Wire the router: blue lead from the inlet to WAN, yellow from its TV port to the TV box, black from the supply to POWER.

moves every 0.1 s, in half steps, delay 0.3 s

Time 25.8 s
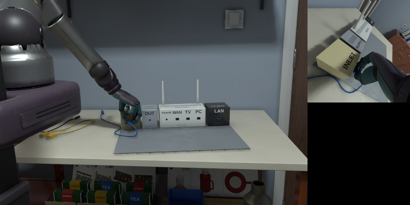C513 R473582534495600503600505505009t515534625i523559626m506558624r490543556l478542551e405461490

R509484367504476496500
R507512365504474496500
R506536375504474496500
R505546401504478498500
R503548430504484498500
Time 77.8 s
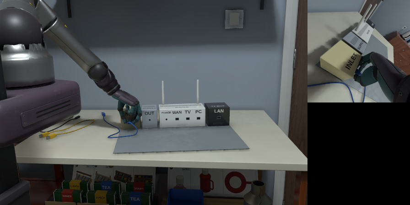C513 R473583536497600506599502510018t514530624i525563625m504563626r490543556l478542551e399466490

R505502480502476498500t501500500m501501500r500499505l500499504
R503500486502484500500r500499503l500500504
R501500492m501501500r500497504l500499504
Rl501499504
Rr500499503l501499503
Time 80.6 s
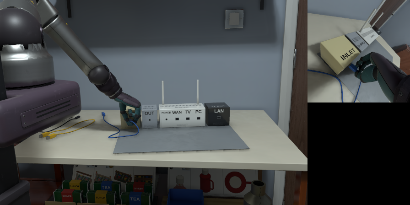C513 R474584532498600507595499531000t515540624i524561625m506547623r490540561l479539556e401464490

R496498506500502502500
R495496510500504502500r500501498l500501498
R495496512500504500500
R493496513500504500500
R493494513502506500500r499501499l500501499
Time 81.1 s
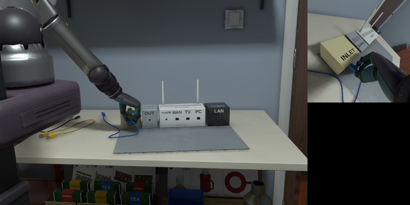C513 R474584532498600506596500530000t514540624i524561625m506547623r490541558l479539553e401464490

R491494513502508502500
R491496513502508502500
R493498513502502500500r500502499
R495498512502496500500
R497498512502490500500
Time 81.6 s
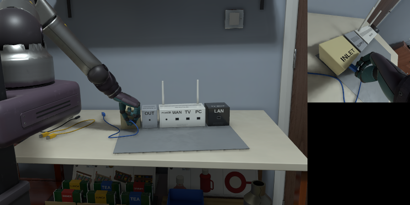C513 R474583532499600506597500524000t514541624i524561625m506547623r490542556l478541551e399465490

R499498512502484502500
R501498512502482502500
R501496512502484502500
R499494512
R497494512502498500500
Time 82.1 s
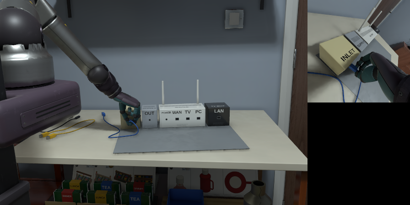C513 R474584532498600506596500529000t514540624i524561625m506547623r490543556l478541551e401464490

R495494512502504500500
R493496513502506500500
R493496513502504502500
R495496512502502502500
hold
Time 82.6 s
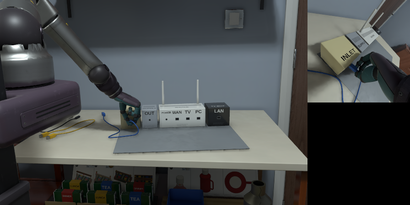C513 R474583532499600506596500529000t514540624i524561625m506547623r490543556l478541551e400464490

R495496512
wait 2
R495496514
R493496515502500500500
R491496515502504500500
R491496515502506500500
R489496515502508502500
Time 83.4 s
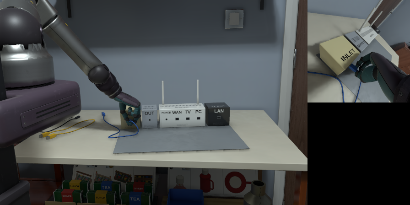C513 R474583532498600506596500527000t514540624i524561625m506547623r490543556l478541551e400465490

hold
R493498515502500502500
R495500514502492500500
R497498516502486500500
R499498516504482500500
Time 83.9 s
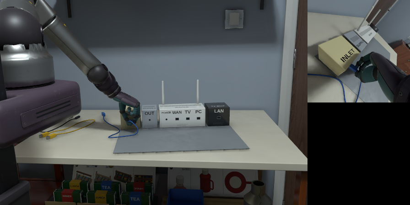C513 R474583532499600505597500522000t514541624i524561625m506547623r490543556l478541551e399466490

R499496516504484502500
R499496516502488502500
R495494514502494502500
R493494515502502502500
R493494515502504500500
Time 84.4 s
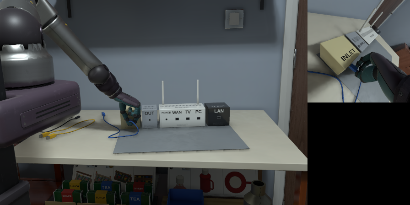C513 R474584532498600506595500530000t514540624i524561625m506547622r490543556l478541551e401464490

R493496515502506500500
hold
hold
hold
hold
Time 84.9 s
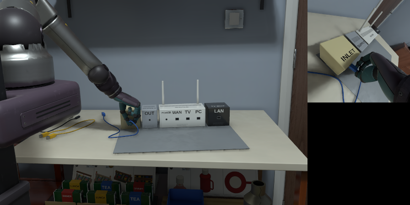C513 R474583532499600505596500527000t514540624i524561625m506547623r490543556l478541551e400465490

R493496516
R493496518502500502500
R491496519504502502500
R489496519504506502500
R489496519504506500500
hold
R491498517502498500500
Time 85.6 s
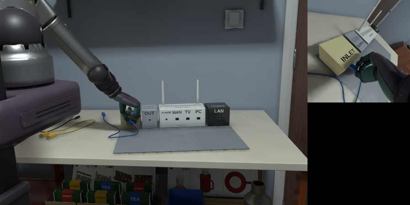C513 R474583532499600506597500524000t514541624i524561625m506547622r490543556l478541551e399465490

R493500516502492502500
R495500516502486502500
R497498516502484502500
R499496516502484502500
hold
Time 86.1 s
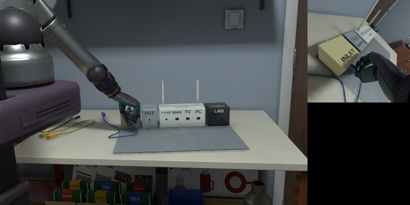C513 R474584532499600506597500524000t514540624i524561625m506547622r490543556l478541551e399466490

R495494516502494502500
R493494516504500500500
R493494516504504500500
R491496517502504500500
R493496516502502502500
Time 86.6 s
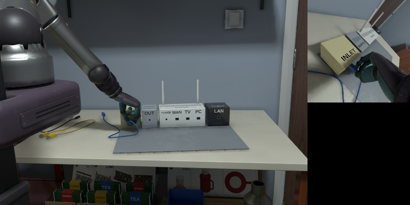C513 R474583533498600505596500529000t514540624i524561625m506546622r490543556l478541551e401464490

hold
hold
hold
R493496515t505531484i497484494m499491494r500500501
R493496513502500500500t503515493i498491497m500501499r500500503l500500503
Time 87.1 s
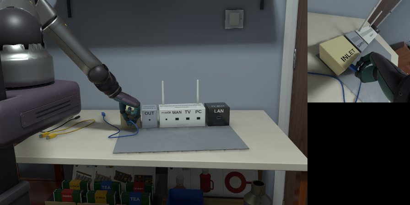C513 R474583533498600505597500526000t514540624i524561625m506547622r490543556l478541551e400465490

R493496515502508502500t501497499i500499500m500513502r500498507l501498507
R493496516500518502500t501490500i500502500m501514502r500497508
R495496520500528504500t501488501m501518504r500498506l500499503
R497496522500532504500m501518504r500499503l500500502e500510504
R499498514498532504500t500497500m501511502r500500502l500500502e504510506
R502498504498528504500m500501500e506510506
Rt500501500m500496500
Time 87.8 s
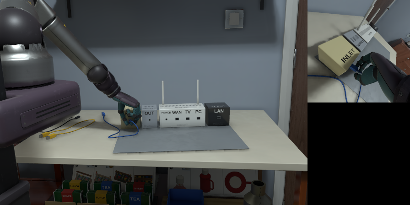C513 R473583535498600506599501516017t515531624i523564625m506562625r490540565l478539557e398467490

R502498498498510502500
hold
hold
R500498498
hold
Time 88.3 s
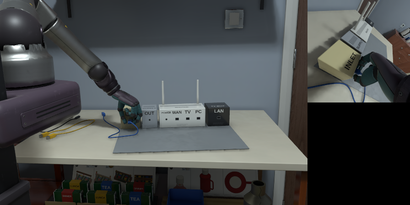C513 R473583536497600505600503501019t515530624i523564625m507564625r490540566l478539559e399468491

Rt500504500i500496500m500495500
hold
R502498498502500500500t500504500i500496500m500494500
Rt500504500i500501500m500500499
Rt501512496i499495498m499494497r500500499l501500499
Rt503525490i498488496m499488494r500500497l501500497
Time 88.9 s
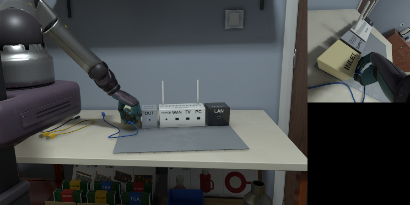C513 R473583536497600505600503501013t515532624i523561625m507560626r490540566l478539559e399468491

R502498500t505533483i497482493m499481491
R502498504m499482491r500500497l501500497
R501498508t504532484i498483493m498482491r500500497l501500498
R501496508l500500498
R501496508r500500497l500500498
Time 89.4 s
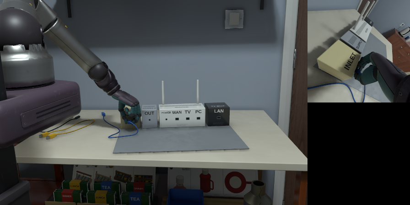C513 R473583536497600505600503501009t515535624i522559625m509559625r490540563l479539556e399468491

hold
Rt505533484m495482491r500501497l500501498
hold
hold
R495496510502502500500t506533484r500501498l500501498
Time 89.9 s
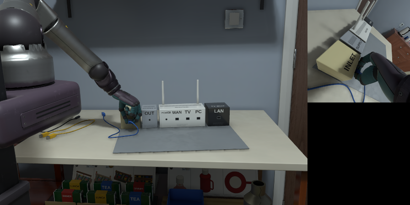C513 R473583536497600505600503500009t514535624i524559625m510559625r490540559l479540553e399468491

R493496513502504500500
R491496515502506500500
R491496517502506502500t507533483m495481490r499501499l500501500
R491494517502506502500
R491494515504506502500
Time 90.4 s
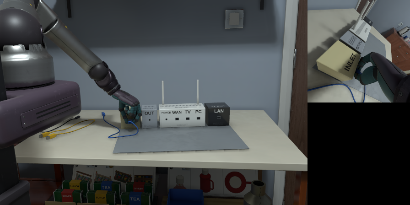C513 R473583536497600504600503497009t514535624i524559625m510559625r490542556l478541551e398469491

R493496515
R495498512504500500500
R497498512502492500500t510532484m498481490r500501500
R497496512502486500500
R497496512502490502500
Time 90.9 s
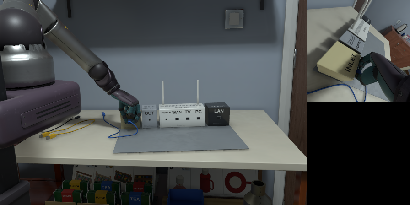C513 R473583537497600505600503494009t513536623i523559625m507560625r490542556l478542551e398470491

R495494514504496502500
R495494514504502502500
hold
hold
hold
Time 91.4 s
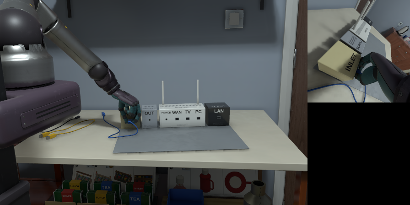C513 R473583537497600504600503497009t513535623i523559625m507559625r490543556l478542551e398469491

R495496514
R493496516
R493494516502502500500
R491494517502506500500t510533483
R491494517504508500500
R491496515
R493498515504500502500
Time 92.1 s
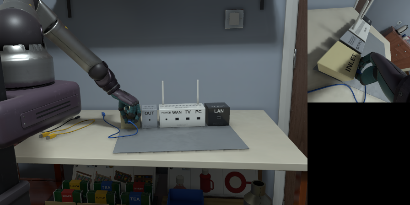C513 R473583537497600504600503495009t513536623i523559625m507560625r490543556l478542551e398470491

R495498514504494502500
R497498514502488502500
R499496514502484502500
R501494514504484502500t511533483
hold
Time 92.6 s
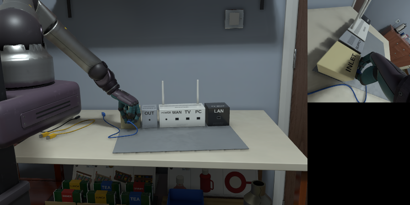C513 R473583537497600504600503495009t514536623i523559625m507559625r490543556l478542551e398470491

R497492514504496500500
R495492514502502500500
R495494514502504500500
R495496514504504500500
hold
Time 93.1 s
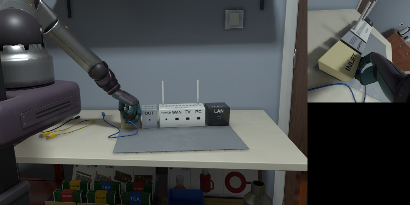C513 R473583537497600504600503499009t514535624i523559625m507559625r490543556l478542551e399469491

R495496514504502502500
hold
hold
hold
hold
